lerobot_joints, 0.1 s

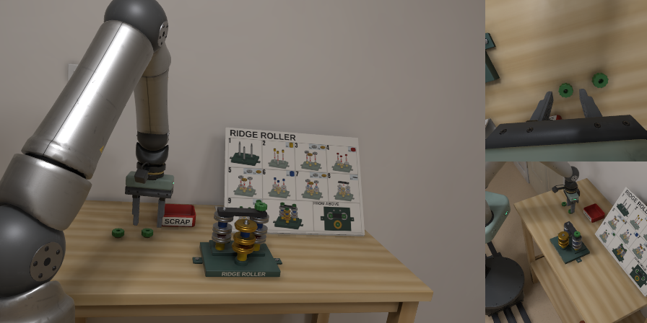R joints -11 33 20 106 -16 44 3, 486 228 883, 0 0 -100, -60 80 0, 48. Torso joints 494. Base. Camera -213 -494 1319, 81 53 -25, 57 -81 12
{"j1.pos": -11.2, "j2.pos": 33.2, "j3.pos": 20.4, "j4.pos": 106.1, "j5.pos": -16.2, "j6.pos": 43.6, "j7.pos": 3.4, "grip.pos": 44, "t1.pos": 493.7, "forward.pos": 0.0, "left.pos": 0.0, "turn_left.pos": 0.0}

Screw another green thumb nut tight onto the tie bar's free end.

{"j1.pos": -11.9, "j2.pos": 35.2, "j3.pos": 19.5, "j4.pos": 106.5, "j5.pos": -17.0, "j6.pos": 41.3, "j7.pos": 4.1, "grip.pos": 44, "t1.pos": 493.8, "forward.pos": 0.1, "left.pos": 0.0, "turn_left.pos": 0.0}
